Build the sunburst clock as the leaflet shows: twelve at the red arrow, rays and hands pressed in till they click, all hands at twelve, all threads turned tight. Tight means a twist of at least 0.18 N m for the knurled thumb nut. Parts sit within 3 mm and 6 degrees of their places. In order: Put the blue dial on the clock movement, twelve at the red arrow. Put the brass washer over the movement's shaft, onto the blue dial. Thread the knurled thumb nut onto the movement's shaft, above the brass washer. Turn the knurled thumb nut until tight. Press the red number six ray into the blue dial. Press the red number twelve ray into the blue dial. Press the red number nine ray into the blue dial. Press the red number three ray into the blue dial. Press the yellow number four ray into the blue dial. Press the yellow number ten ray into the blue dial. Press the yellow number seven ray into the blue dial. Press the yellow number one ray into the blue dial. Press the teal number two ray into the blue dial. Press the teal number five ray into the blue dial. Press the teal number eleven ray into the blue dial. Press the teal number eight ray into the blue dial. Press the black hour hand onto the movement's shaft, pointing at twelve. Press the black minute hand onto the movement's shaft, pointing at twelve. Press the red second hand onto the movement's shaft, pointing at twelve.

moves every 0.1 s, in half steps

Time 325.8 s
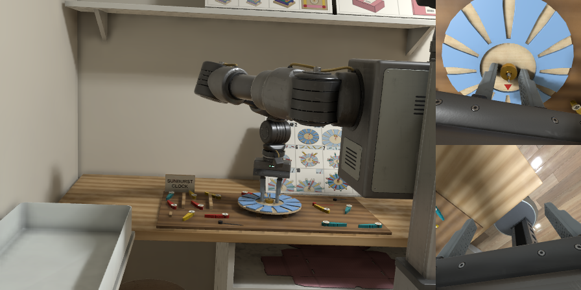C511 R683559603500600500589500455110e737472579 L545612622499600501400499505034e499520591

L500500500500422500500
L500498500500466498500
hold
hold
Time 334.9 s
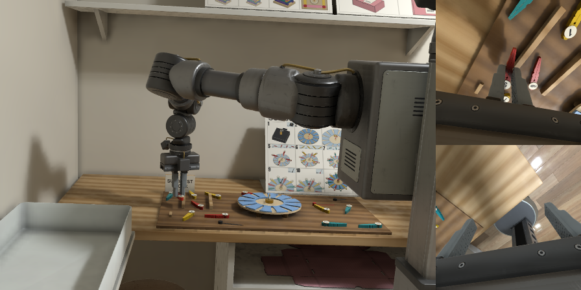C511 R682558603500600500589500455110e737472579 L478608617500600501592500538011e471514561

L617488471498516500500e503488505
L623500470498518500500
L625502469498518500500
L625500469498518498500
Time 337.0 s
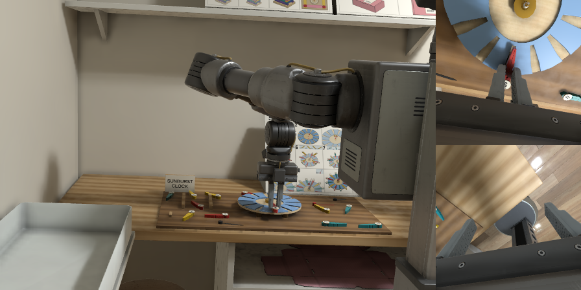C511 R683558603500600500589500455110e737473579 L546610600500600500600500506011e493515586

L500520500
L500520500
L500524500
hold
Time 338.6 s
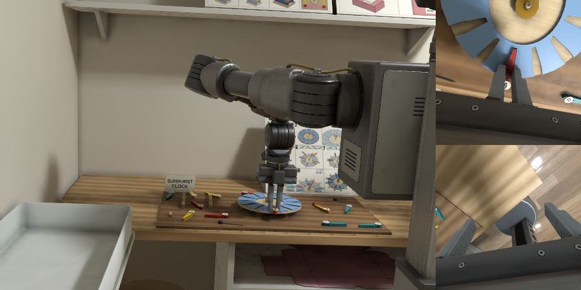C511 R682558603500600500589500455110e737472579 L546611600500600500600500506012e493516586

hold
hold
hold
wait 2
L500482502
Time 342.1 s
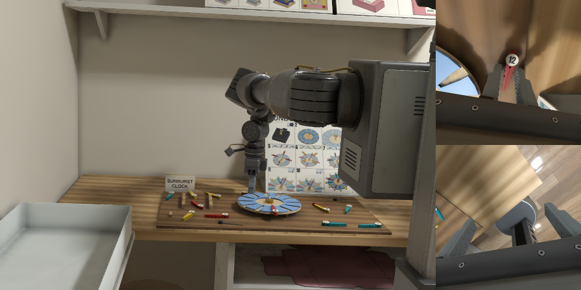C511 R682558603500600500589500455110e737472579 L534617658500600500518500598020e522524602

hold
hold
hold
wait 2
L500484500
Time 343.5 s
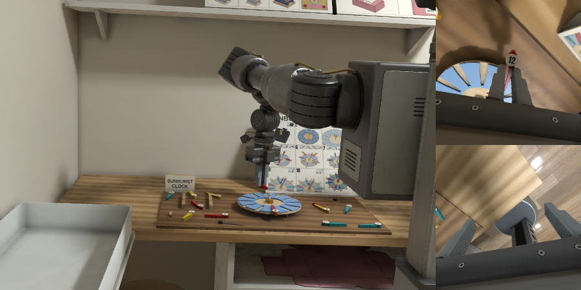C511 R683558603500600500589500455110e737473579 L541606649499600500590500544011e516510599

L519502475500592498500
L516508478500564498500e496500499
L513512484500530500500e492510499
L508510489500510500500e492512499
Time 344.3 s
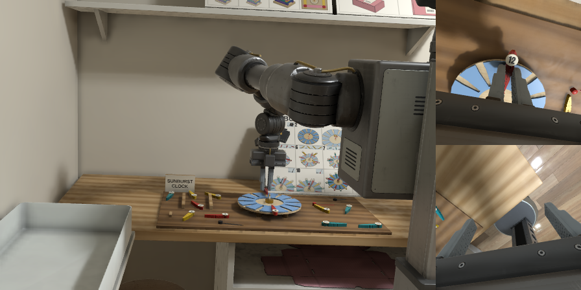C511 R682558603500600500589500455110e737472579 L544609644500600500600500505011e514510598

L500520500
L500520502
L500520500500500500500
L500522500
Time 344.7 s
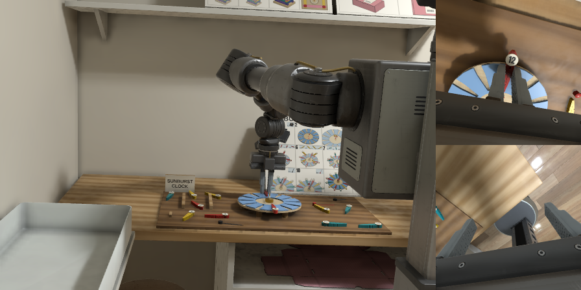C511 R683558602500600500589500455110e737472579 L544611644500600501600500505012e515512599

L500524500
L500518498
L500506498
L500494498
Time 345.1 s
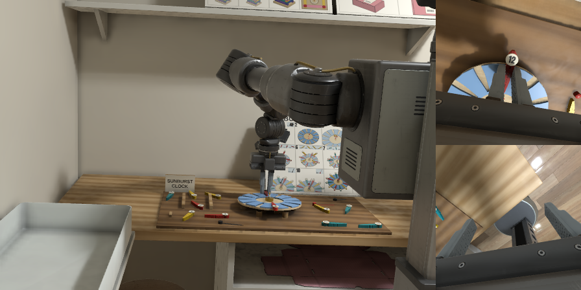C511 R683559602500600500589500455110e737472579 L544611645500600501600500505011e515512599

L500492498
hold
hold
L500498500
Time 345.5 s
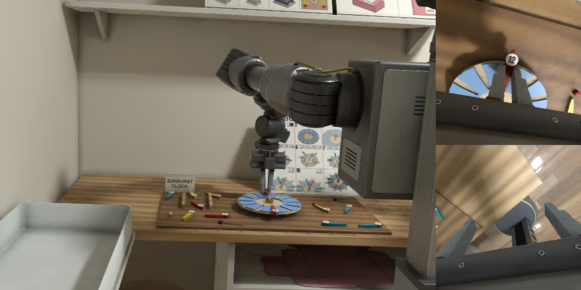C511 R683558603500600500589500455110e737472579 L544610644500600500600500505011e515512599

hold
hold
hold
L500496500
L500494500
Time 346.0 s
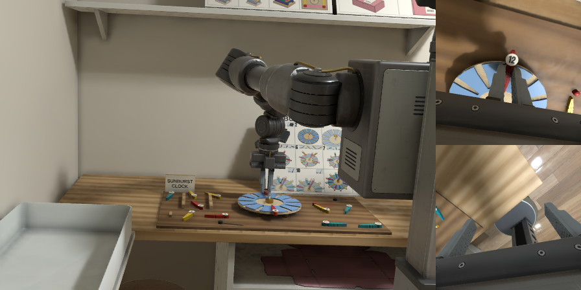C511 R682558603500600500589500455110e737472579 L544610644500600500600500505011e515511599

hold
hold
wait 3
L500506500504502501500
L500512500508502499500
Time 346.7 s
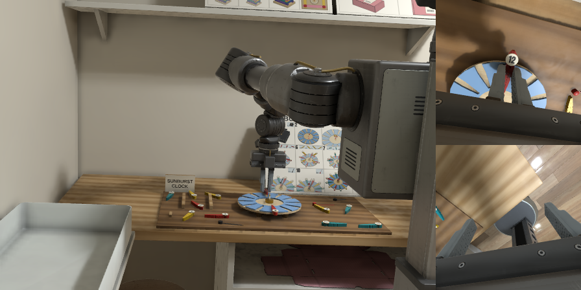C511 R682558603500600500589500455110e737472579 L544610644500600501600500504011e514511598

hold
L498502500502500498511
L498502500500500500500
hold
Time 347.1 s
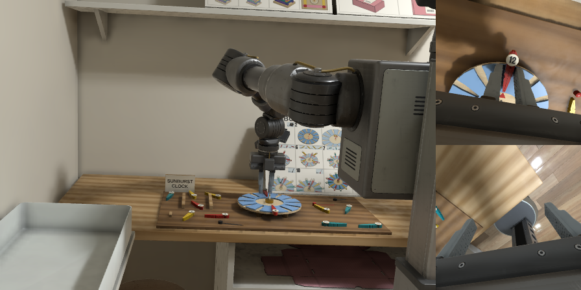C511 R682558603500600500589500455110e737472579 L544611644500600504600500504023e512512598

hold
L502498500
L500492498496500501500
L500484498492498501477
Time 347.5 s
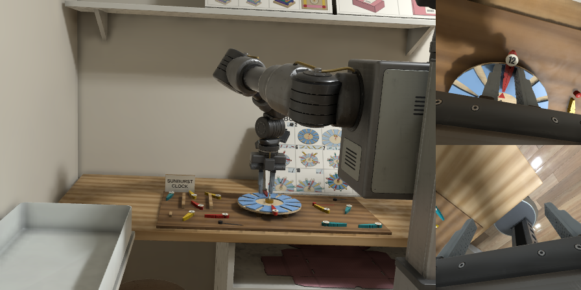C511 R682558603500600500589500455110e737472579 L544611644500600503600500504022e513512598

hold
hold
L500500500
L500500500
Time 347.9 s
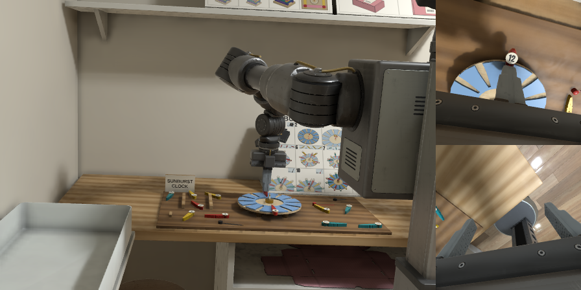C511 R683558603500600500589500455110e737472579 L544609644500600500600500505000e514511598

L500506500
L500514500
L500520500
L500524500
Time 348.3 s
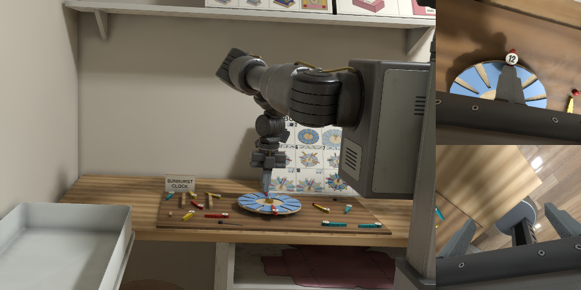C511 R683558602500600500589500455110e737472579 L544610644500600501600500505000e515511599

L500526500
L500522500498500500500
L500516498
L500510498
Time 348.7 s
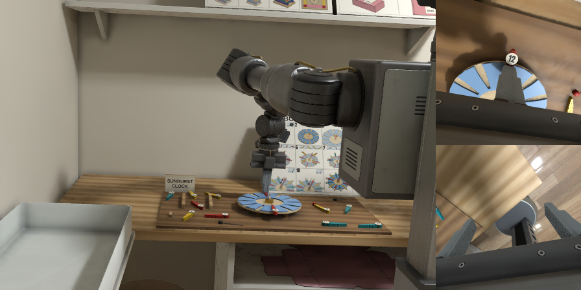C511 R683558602500600500589500455110e737472579 L544610644499600500600501505000e515512599

L500502498
L500496498500500500523
L500494500
hold
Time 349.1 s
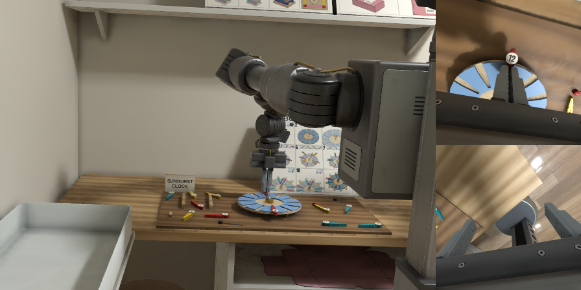C511 R682559603500600500589500455110e737472579 L544610644499600500600501505010e515511599

L500498500
hold
L500506500
L500510500
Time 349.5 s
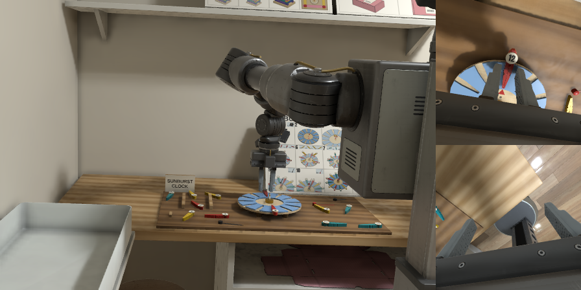C511 R682558603500600500589500455110e737472579 L544610644499600500600501505023e515511599

L500510500
hold
hold
L500500498500500500484
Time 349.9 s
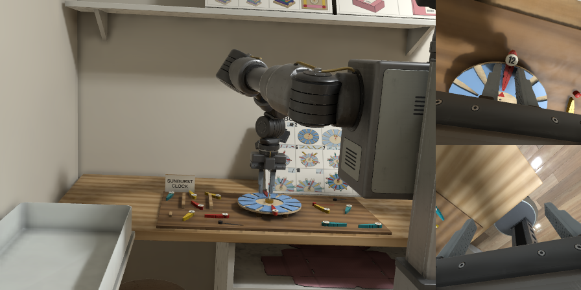C511 R682558603500600500589500455110e737472579 L544611644499600500600501505023e515512599

hold
hold
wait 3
L500496500
hold
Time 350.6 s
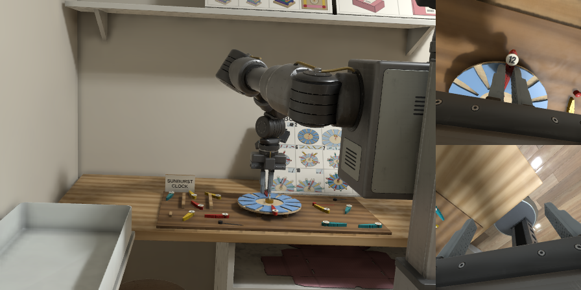C511 R682558603500600500589500455110e737472579 L544611644499600500600501505011e515512599

L500496500
hold
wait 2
L500500500500500500511
L500502500
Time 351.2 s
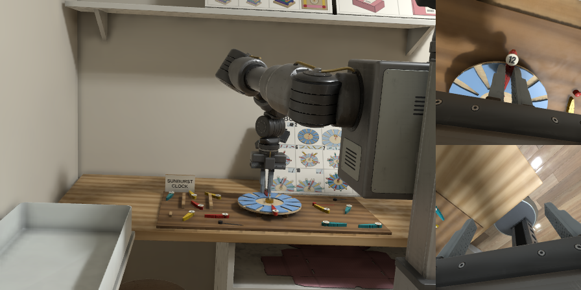C511 R682558603500600500589500455110e737472579 L544611644499600500600500505017e515512599

hold
L500502500
hold
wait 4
L496484497
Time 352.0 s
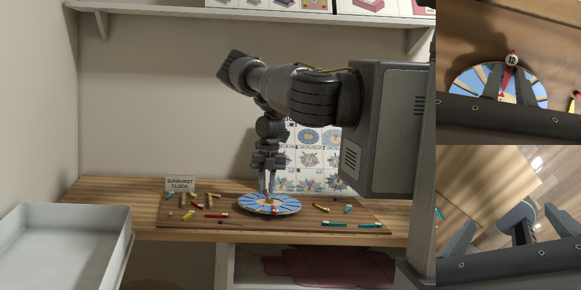C511 R682558603500600500589500455110e737472579 L544611644499600500600501505022e515512599

L487470494500498500500
L454468482500488500500
L419480466500478500500
L394490455500472498500e412490448
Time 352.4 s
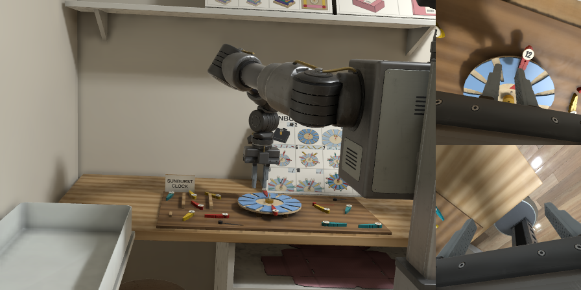C511 R683559603500600500589500455110e737472579 L536606641499600500599501513022e506509594

L388498452500472498500e413492442
L387500452498472500500e417496439
L390498455498472500500e427500441
L388500452500470500500
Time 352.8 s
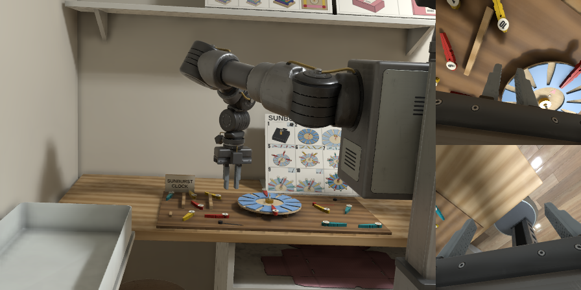C511 R682558603500600500589500455110e737472579 L513605631500600500595500532022e489508582

L390502453500470500500
L398510456500474500500
L411520464500478502500e454528449
L447534479500486502500
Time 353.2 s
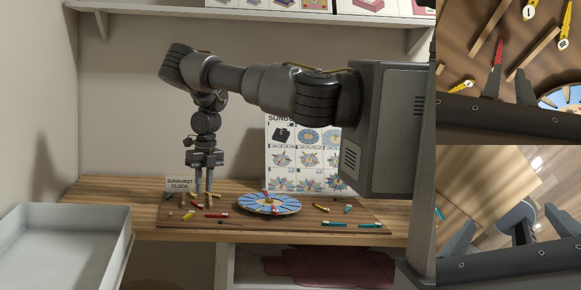C511 R682558602500600500589500455110e737472579 L492607622500600500587500549022e477511569

L481536493
L500524500
hold
L500500500500500500500
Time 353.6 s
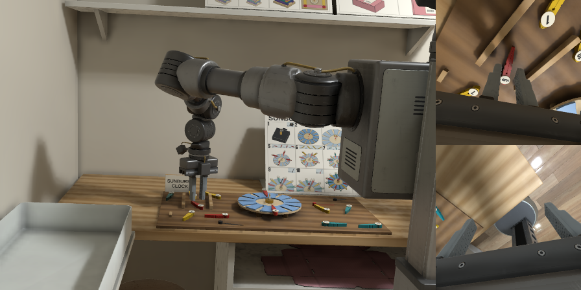C511 R683559603500600500589500455110e737472579 L489612621500600500586500552022e476514569

hold
hold
hold
hold
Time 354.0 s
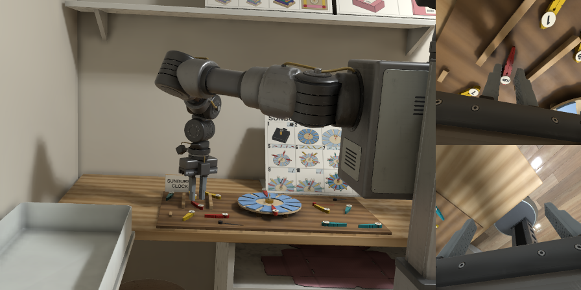C511 R682558603500600500589500455110e737472579 L489612621500600500586500552022e476514569

L502516498
L503528496
L503524496
hold
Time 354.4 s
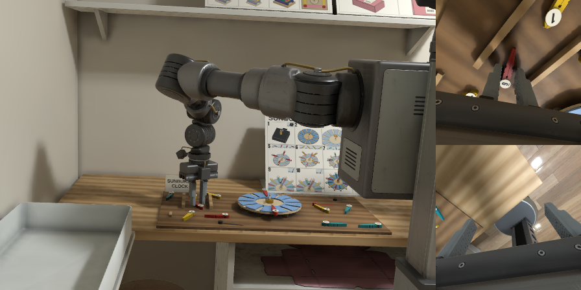C511 R682558603500600500589500455110e737472579 L490616621500600500586500552022e476517569

hold
L500500500500500500485
L500500500
hold
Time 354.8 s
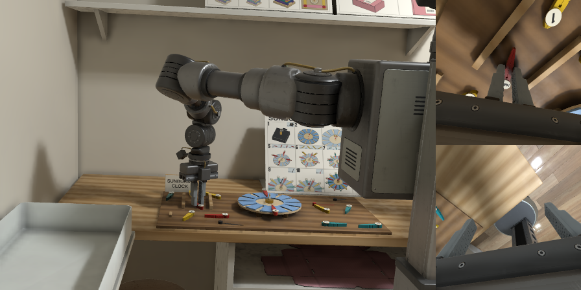C511 R683558603500600500589500455110e737472579 L490616621500600500586500552012e476517569

hold
hold
hold
L502478500
L506458499500506500500
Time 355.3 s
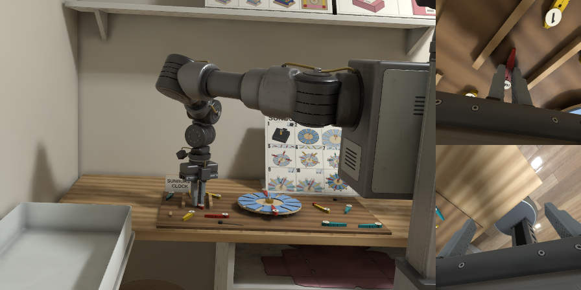C511 R682558603500600500589500455110e737472579 L490615621500600500586500552011e476516569

L522448500500534500500
L541456499500568500500
L555470501500596500500e517470517
L561486500500610500500
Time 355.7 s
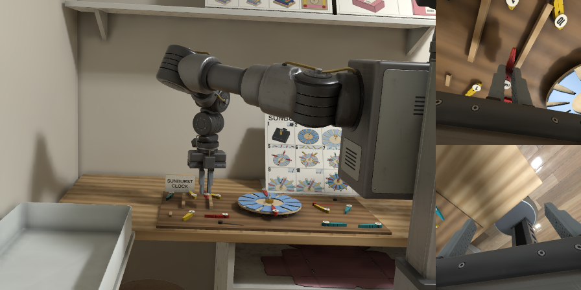C511 R682558602500600500589500455110e737472579 L497606621500600500599500513011e477510570

L565496501498616500500e520492524
L565500499498618500500
L567502499500618498500
L565500499500618498500
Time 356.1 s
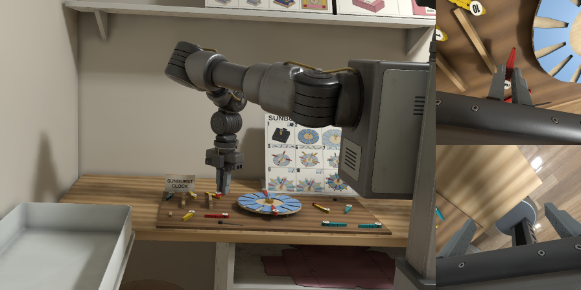C511 R682558603500600500589500455110e737472579 L510606621500600500576500435011e482508575

L561500500500616500500
L557502502500610500500e524498524
L543508499500578500500e519508520
L529512499500544498500
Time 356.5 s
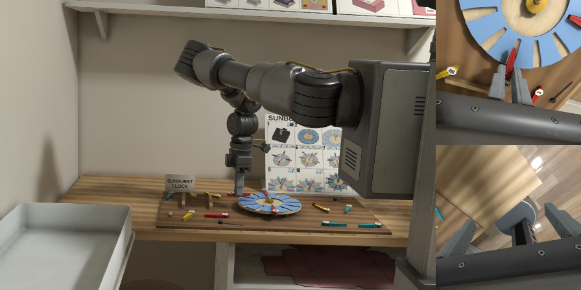C511 R683559603500600500589500455110e737472579 L522607621500600500513500401011e487508580

L514510500500518498500
hold
hold
hold
L500506498
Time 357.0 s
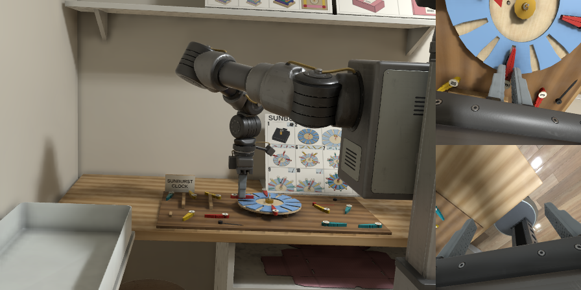C511 R682558603500600500589500455110e737472579 L523608621500600500505500400011e488508581

L500514498
L498520500
L500520502
L500520500
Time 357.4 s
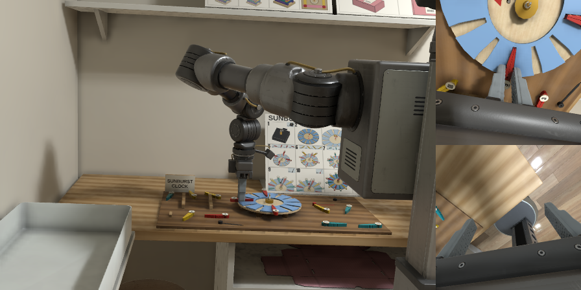C511 R682558603500600500589500455110e737472579 L523611621500600500505500400012e488510582

L500524500
L500524500498502500500
L500518500
L498506500
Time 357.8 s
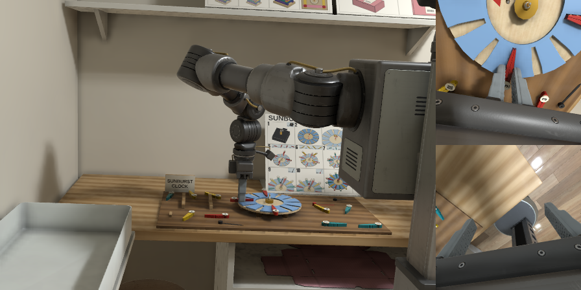C511 R683558602500600500589500455110e737472579 L523611621500600500505500400012e489511582

L498494500500500500500
L498492500
L500492500
hold
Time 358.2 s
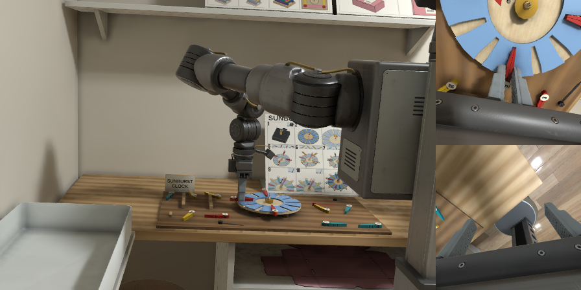C511 R682558603500600500589500455110e737472579 L523610621500600500505500400011e488510582

hold
hold
L500500500
hold
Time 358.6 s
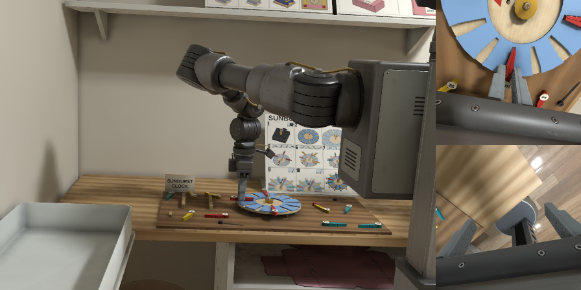C511 R682558603500600500589500455110e737472579 L523610621500600500505500400011e488510582

L500498498
L500496500
L500494500
hold
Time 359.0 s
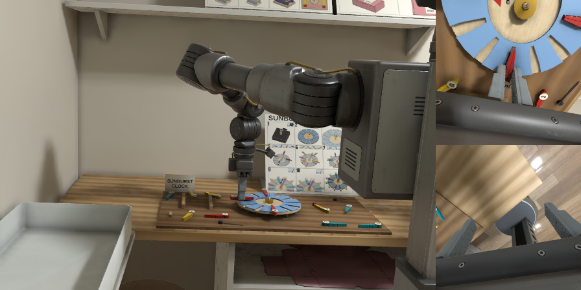C511 R682558603500600500589500455110e737472579 L523610621500600500505500400011e488510581

hold
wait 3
L500506500
L502512502500500498500
hold
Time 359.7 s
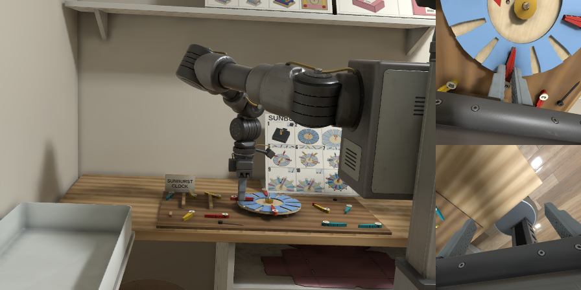C511 R682558603500600500589500455110e737472579 L523611621500600500504500400011e488510582

L500504500500500498511
hold
hold
hold
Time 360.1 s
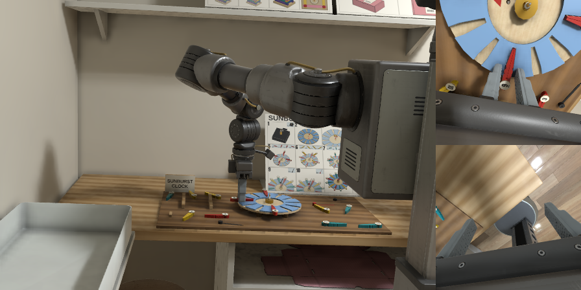C511 R682558603500600500589500455110e737472579 L523611621501600500504500400022e488511581

hold
L500492500500500502500
L498486500500500502477
L500486500
L500494498
